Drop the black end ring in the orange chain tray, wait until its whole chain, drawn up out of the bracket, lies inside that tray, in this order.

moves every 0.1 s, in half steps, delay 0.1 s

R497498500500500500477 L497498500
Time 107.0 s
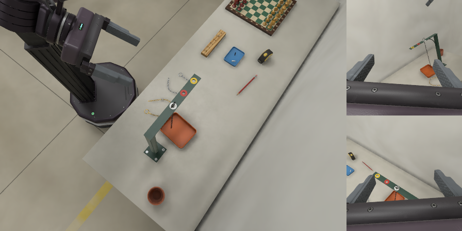C572 R482601314585550484494480402110e364606304 L473616449542507410417542465110e384645544

R500508500500498503500
R506526500502496507460
R514548499505494512460 L497500503
R521570497507492519460
R525586496508490524460
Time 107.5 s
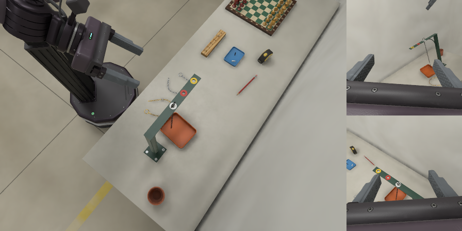C572 R484609314582557489499482402082e365605304 L473616450542507410416542465110e384645544

R527594494510490525465e532486485
R527594494510488525500e537488482
R525594496510488525500e544488483
R524590494508490524500e553490486
R522584496508490524500
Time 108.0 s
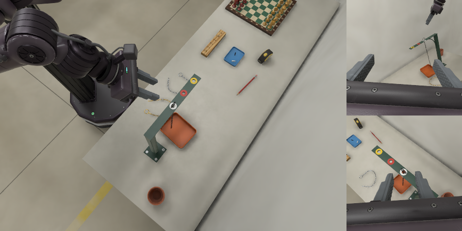C572 R492636312566575503513493401040e374601300 L473616449542507410416542465110e384645544

R518570498507490519500
R511550499504494514500
R504526498500498508500 L496498502
R499508501500498503500
hold
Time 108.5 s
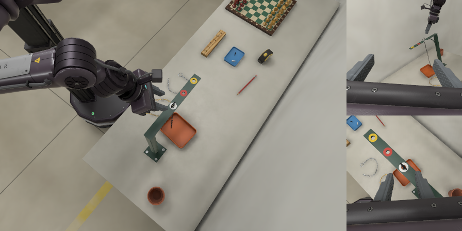C572 R497650311554583511520500402040e385599297 L473616449542507410416542465110e384645544

hold
hold
hold
hold
R497494503
hold
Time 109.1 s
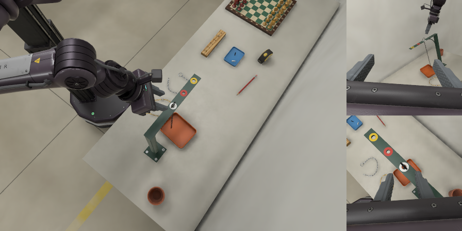C572 R497650311554583511520500402040e385599297 L473616449542507410416542465110e384645544

hold
hold
R506514505
R516532506501502501500
R522540506
